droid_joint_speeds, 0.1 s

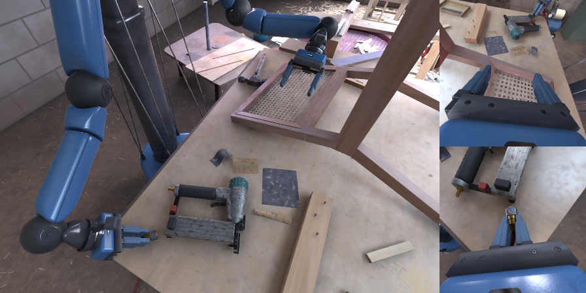R joints 70 21 51 35 -93 59, 332 -542 37, 44 47 -77, 73 -69 -1, 16. L joints 5 21 72 55 -101 86, 542 78 190, -9 -82 -57, -99 11 0, 88. Torso joints 720. Camera 629 -611 647, -33 56 -76, 88 47 -3

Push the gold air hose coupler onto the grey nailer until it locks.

[0.22, -0.53, 0.86, 0.03, -0.37, 0.51, 1.00, 0.00, 0.01, -0.01, 0.00, 0.00, 0.00, 0.06, 0.000]
